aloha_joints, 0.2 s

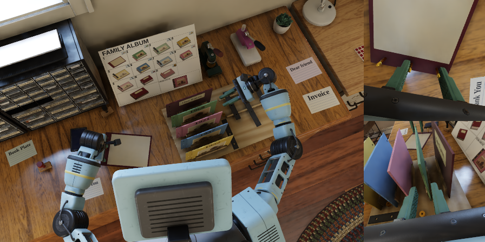R joints 78 61 -23 61 -57 99 -84, 541 -460 122, 15 87 -47, 99 -17 0, 26. L joints 109 14 -72 64 -109 96 -79, 633 103 26, -1 0 -100, -81 58 1, 54. Torso joints 302. Base. Camera 169 -23 1435, 28 -17 -95, -52 -86 0
[1.902, 0.244, -1.255, 1.112, -1.906, 1.683, -1.386, 0.50, 1.360, 1.058, -0.402, 1.060, -1.003, 1.735, -1.463, 0.24, 0.302, 0.000, 0.000, 0.000]

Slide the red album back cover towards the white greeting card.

[1.915, 0.235, -1.266, 1.075, -1.898, 1.664, -1.539, 0.45, 1.359, 1.059, -0.402, 1.061, -1.003, 1.734, -1.463, 0.24, 0.302, 0.000, 0.000, 0.000]
